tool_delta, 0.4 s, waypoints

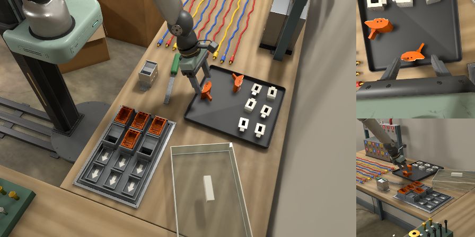R 97 747 676, 36 91 -19, -44 -1 -90, 70. Base. Camera 814, 1 82 57, 100 -2 0

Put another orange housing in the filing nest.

R502493502500501504500 B500500500
